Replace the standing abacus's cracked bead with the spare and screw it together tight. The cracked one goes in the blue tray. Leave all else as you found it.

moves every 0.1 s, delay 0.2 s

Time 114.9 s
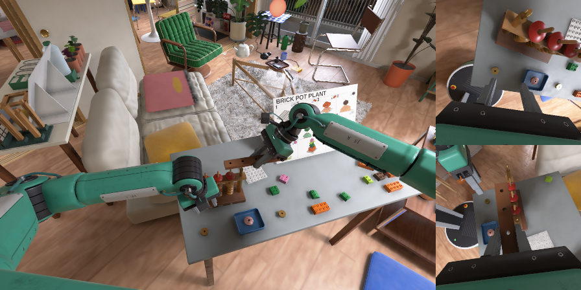C548 R525641358443581488480500598027e624592296 L489665326513599508588484545049e390614307 E507547

R452504499 L496545490494459506500e514527482
R458510499 L497536493496471505500
R467515499 L499524496498483503500
R482516499 L499512498499492501500
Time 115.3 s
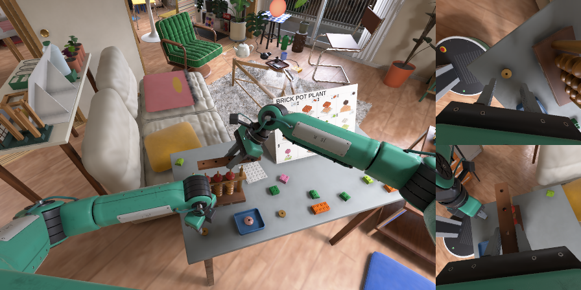C548 R504642358443581488480500598027e610594305 L487684321501600501543499590049e396627298 E507547

R494512499
R500506498
hold
hold
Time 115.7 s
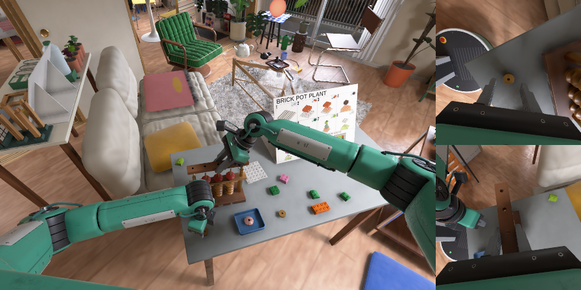C548 R497648358443581488480500598027e603598307 L487689321500600499533501594049e398631295 E507547

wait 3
R501499499 L501499500
R502499499 L502499500
hold
hold
